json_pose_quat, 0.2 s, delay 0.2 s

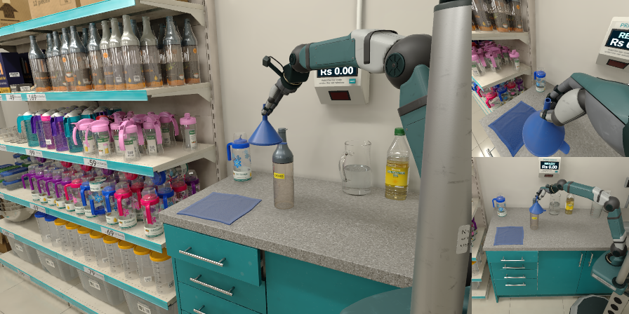R 710 152 1305, 30 52 -80, 89 -46 4, 10, tips 15 34 124, 21 59 126, 4 59 125. Camera -354 455 1449, 95 -17 -26, -20 -98 -6
{"arm": {"position": [0.710, 0.152, 1.305], "rotation": [0.149, -0.808, -0.499, -0.276], "gripper": 0.010, "thumb": [0.015, 0.034, 0.124], "index": [0.021, 0.059, 0.126], "middle": [0.004, 0.059, 0.125]}}

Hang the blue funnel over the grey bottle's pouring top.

{"arm": {"position": [0.771, 0.100, 1.346], "rotation": [0.105, -0.811, -0.492, -0.297], "gripper": 0.000, "thumb": [0.017, 0.046, 0.121], "index": [0.020, 0.049, 0.122], "middle": [0.004, 0.055, 0.123]}}
